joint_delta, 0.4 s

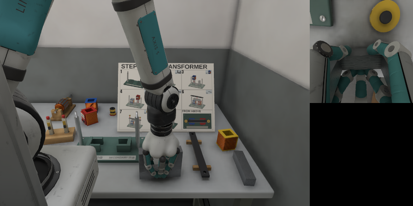R joints 48 21 139 -1 20 93, 284 -254 30, -1 0 -100, -77 -64 1, 21, tips 0 -43 146, 35 -19 146, 4 8 151, -3 2 149, -11 -2 149. Torso joints 664. Base. Camera -178 -231 486, 90 -1 -43, 0 -100 1

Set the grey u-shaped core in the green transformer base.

R501419507510570488526t500532485i461520476m472459454r528463457l542511457 T501
